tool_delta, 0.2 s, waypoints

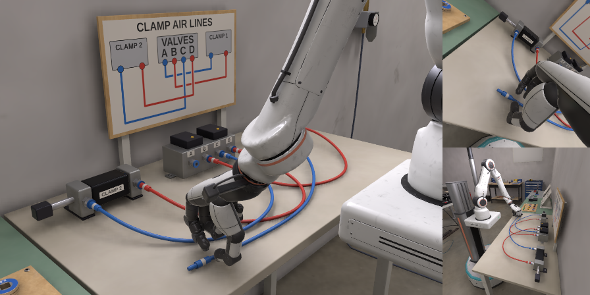R -17 461 679, 1 100 1, -62 0 78, 10, tips 25 44 155, 25 90 157, 9 62 105, -14 57 94, -31 55 84. Base. Camera 473, 0 34 94, 100 1 0

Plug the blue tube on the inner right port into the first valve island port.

R500500513499501502499t500500500i500500500m500500500r500500500l500500500
